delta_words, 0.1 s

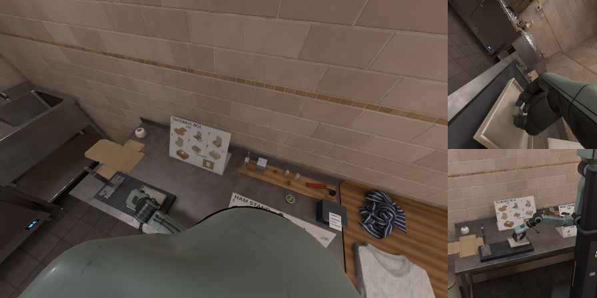R -426 818 263, -2 94 35, -93 -15 35, 18, tips 18 35 148, 30 73 150, 6 70 149, -13 52 67. Base. Head 24 53. Camera 913, 0 80 60, 100 0 0

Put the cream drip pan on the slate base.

R down 5 close 15t503533488i497480492m500484492r500500500 B500500500
